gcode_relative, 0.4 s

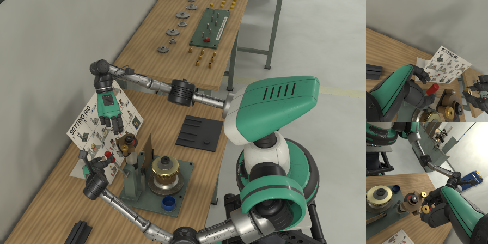R 584 -120 343, 0 1 -100, -35 94 1, 18, tips 16 31 124, 24 63 125, 6 64 125, -10 43 56, -22 42 51. L 620 -26 270, -40 -87 -30, -84 21 50, 37, tips 15 -21 124, 23 -73 125, 6 -73 125, -10 -40 66, -21 -39 59. Base. Camera 337 922 1321, 0 -74 -67, -100 -1 1

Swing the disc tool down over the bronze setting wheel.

T1 G91 G1 X0.0 Y0.0 Z0.0 A0.0 B0.0 C0.0 S3.1
T2 G91 G1 X-8.3 Y-17.8 Z-5.6 A-0.2 B-0.4 C0.0 S36.7
